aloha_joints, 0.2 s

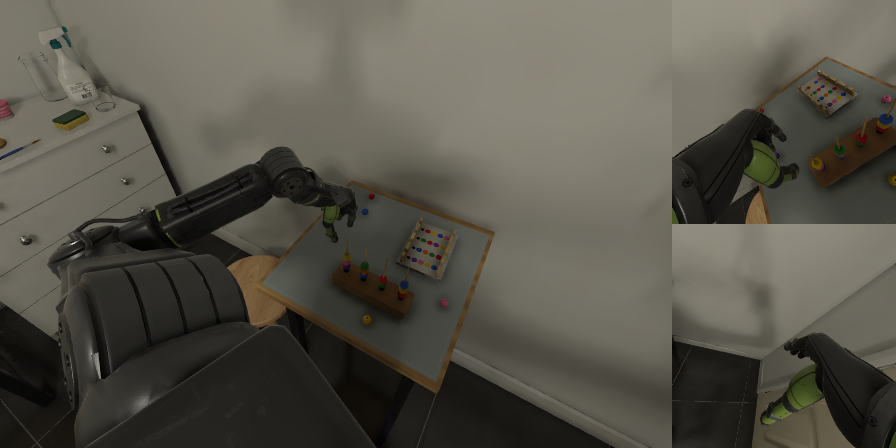R joints 92 60 -58 114 -105 97 -132, 465 -266 394, 0 0 -100, 100 0 0, 96, tips 15 -12 123, 21 106 124, 4 106 125, -13 107 122, -28 104 102. L joints -26 57 28 120 54 -65 30, 381 430 127, 3 -15 -99, -97 -23 1, 24, tips 16 -19 124, 15 -75 126, 6 -43 71, -10 -41 62, -22 -39 56. Torso joints 444. Base. Head 51 46. Camera 72 63 635, 44 55 -72, 78 -62 0
[-0.460, 1.000, 0.483, 2.092, 0.942, -1.138, 0.515, 0.25, 0.016, -0.019, 0.124, 0.015, -0.075, 0.126, 0.006, -0.043, 0.071, -0.010, -0.041, 0.062, -0.022, -0.039, 0.056, 1.606, 1.049, -1.013, 1.991, -1.831, 1.698, -2.298, 1.00, 0.015, -0.012, 0.123, 0.021, 0.106, 0.124, 0.004, 0.106, 0.125, -0.013, 0.107, 0.122, -0.028, 0.104, 0.102, 0.444, 0.000, 0.000, 0.000, 0.897, 0.797]

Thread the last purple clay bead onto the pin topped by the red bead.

[-0.413, 1.015, 0.401, 1.901, 1.007, -1.011, 0.358, 0.27, 0.015, -0.018, 0.124, 0.015, -0.075, 0.126, 0.006, -0.044, 0.073, -0.010, -0.041, 0.064, -0.021, -0.040, 0.057, 1.606, 1.048, -1.013, 1.990, -1.831, 1.699, -2.299, 1.00, 0.015, -0.012, 0.123, 0.021, 0.106, 0.124, 0.004, 0.106, 0.125, -0.013, 0.107, 0.122, -0.028, 0.104, 0.102, 0.444, 0.000, 0.000, 0.000, 0.896, 0.797]
